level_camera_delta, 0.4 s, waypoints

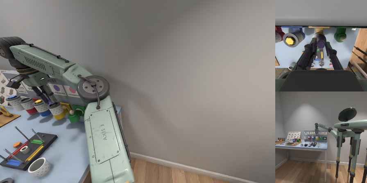R -458 276 397, 2 100 9, 98 0 -21, 26. Base. Camera 500, 0 51 86, 100 0 0

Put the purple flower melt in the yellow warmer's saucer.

R494501504501500501499 B500500500
